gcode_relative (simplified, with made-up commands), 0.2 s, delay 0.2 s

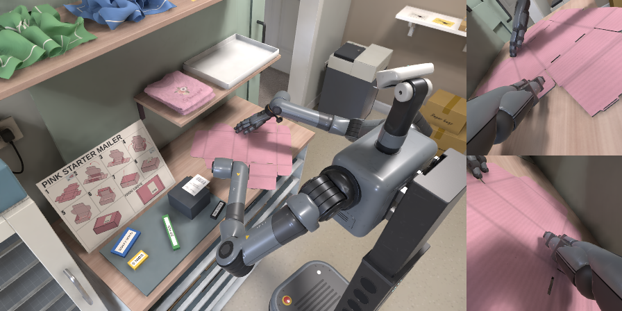R 676 -112 853, -3 -4 -100, 72 69 -5, 30, tips 58 103 74, 33 144 95, 6 156 97, -22 145 97. L 512 189 853, -2 4 -100, -71 70 4, 29, tips 58 -103 74, 33 -143 96, 6 -154 100, -22 -144 97. Base. Camera -210 750 1933, 55 -44 -71, -62 -78 0

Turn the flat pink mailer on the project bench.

T1 G91 G1 X-15.0 Y-17.7 Z0.5 A0.0 B0.0 C0.0 S25.7
T1 M100 (middle) 0.0 -2.1 1.1
T2 G91 G1 X16.5 Y3.5 Z-0.4 A-0.1 B-0.2 C-4.8 S28.0
T2 M100 (index) 0.1 0.1 1.1
T2 M100 (middle) 0.0 -0.9 -1.4
